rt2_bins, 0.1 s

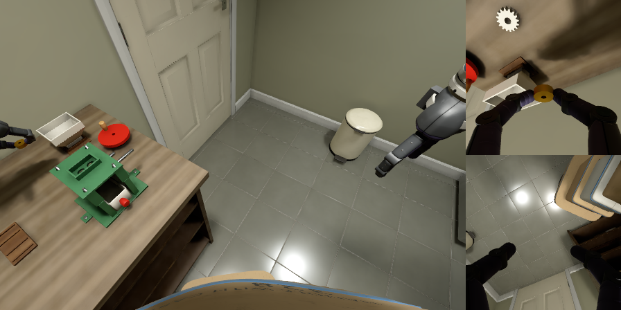R 270 -334 257, 0 0 -100, -35 94 0, 69, tips 0 -43 146, 0 42 147. L 523 511 135, 46 14 -87, -29 96 0, 19, tips 0 18 146, 0 -17 146. Base. Camera 90 -8 572, 59 -8 -80, -13 -99 0

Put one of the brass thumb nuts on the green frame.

0 128 128 128 128 128 128 116 128 128 128 128 128 128 116 112 135 129 128 130 248 128 127 127 128 130 127 128 128 128
